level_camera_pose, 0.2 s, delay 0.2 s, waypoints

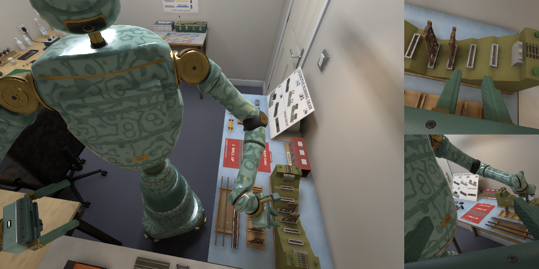R -356 468 176, 84 7 54, 54 5 -84, 110. L 255 761 215, 70 71 -12, -17 -1 -99, 28. Base. Camera 1726, -2 76 65, 100 3 0
R411617294584507554554505416110 L564690304570571488483499401028 B500500500

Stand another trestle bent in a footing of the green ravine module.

L554696297569571489484500401028
